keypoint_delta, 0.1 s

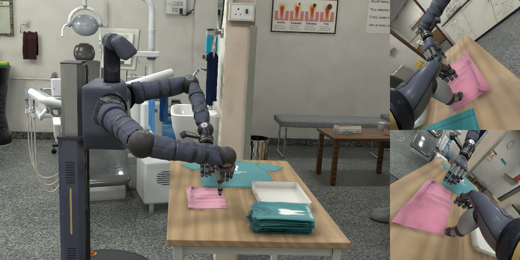R 119 619 1876, 2 96 28, 4 -28 96, 72, tips 15 3 125, 21 90 126, 4 91 125, -13 91 122, -27 90 109. L 56 630 2064, 1 96 -28, -6 28 96, 41, tips 15 -18 124, 21 -75 125, 4 -75 126, -12 -75 121, -28 -78 109. Base. Camera 705, 1 21 98, 100 -3 0

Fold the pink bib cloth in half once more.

R499497521500498492494509485t500500500i500500500m500500500r500500500l499504499 L489496478500502518502507508t500500500i500500500m500500500r500500500l500500500
